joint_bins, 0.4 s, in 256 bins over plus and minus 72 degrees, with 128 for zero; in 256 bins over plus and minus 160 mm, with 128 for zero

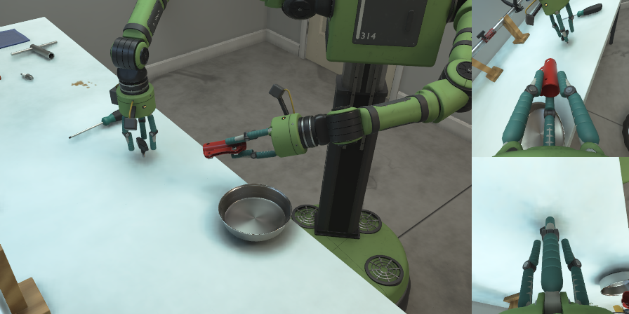R joints -22 110 -9 84 -65 62 -51, 378 -565 43, 0 0 -100, -66 75 0, 46. L joints 73 -11 -86 54 130 -33 116, 472 -327 122, -8 -94 -34, -100 8 0, 27. Torso joints 752. Camera 1285 -219 712, -79 -10 -60, -13 99 0

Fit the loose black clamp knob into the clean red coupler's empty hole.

127 128 128 128 128 128 128 15 128 128 128 128 128 128 128 0 128
